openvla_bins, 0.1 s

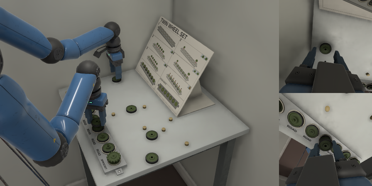R -165 106 1121, 4 81 59, 96 12 -24, 45. L -114 -98 1422, 4 81 59, 41 53 -74, 60. Base. Camera 1596, -4 -81 -59

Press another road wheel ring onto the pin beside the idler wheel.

128 129 129 128 128 128 95 128 133 132 128 128 128 164 128 128 128
